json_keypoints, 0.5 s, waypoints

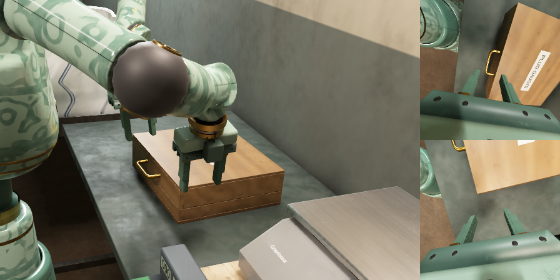R 375 -265 948, 5 20 -98, 100 2 6, 60. L 319 -61 976, 13 0 -99, 99 3 13, 45. Base. Camera -29 -1107 1426, 41 83 -39, 91 -42 7
{"right": {"points": [368.5, -288.4, 1065.1, 335.1, -265.8, 945.2, 415.1, -264.2, 950.0]}, "left": {"points": [303.0, -60.3, 1095.2, 350.8, -59.8, 980.4, 286.8, -61.6, 972.0]}, "base": [0.0, 0.0, 0.000]}

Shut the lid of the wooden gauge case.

{"right": {"points": [368.6, -288.3, 1065.1, 335.2, -265.7, 945.2, 415.2, -264.1, 950.0]}, "left": {"points": [302.3, -61.0, 1117.9, 352.2, -59.9, 1003.3, 283.0, -61.9, 994.4]}, "base": [0.0, -0.1, 0.000]}
